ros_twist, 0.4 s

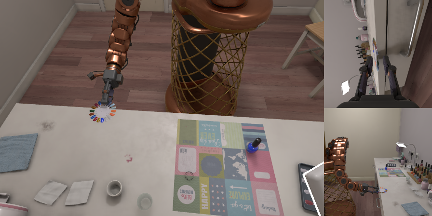R 341 -617 2, 92 -34 -21, -20 8 -98, 28. Camera 852 -503 614, -56 12 -82, 26 97 -3

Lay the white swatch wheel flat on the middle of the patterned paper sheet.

twist: {linear: {x: 0.000, y: 0.000, z: 0.033}, angular: {x: 0.00, y: 0.00, z: 0.00}}
gripper: {position: 0.000}
